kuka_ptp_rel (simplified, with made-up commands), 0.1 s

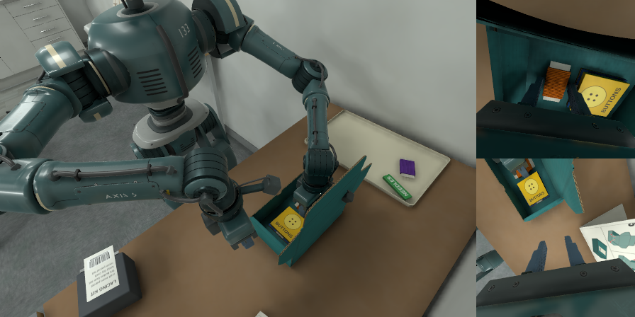R joints 100 34 -103 91 99 -73 -19, 516 -121 996, 8 14 -99, 96 -26 4, 36. L joints 62 24 -79 74 65 -82 50, 514 122 801, 0 0 -100, 0 -100 0, 49. Torso joints 420. Base. Camera 703 -227 1459, -56 37 -74, 64 76 -11

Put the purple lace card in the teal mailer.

R: PTP_REL {A1 -0.01, A2 -0.02, A3 0.00, A4 -0.05, A5 0.01, A6 0.00, A7 -0.03}
L: PTP_REL {A1 1.50, A2 0.71, A3 1.10, A4 2.09, A5 1.02, A6 -2.51, A7 0.76}
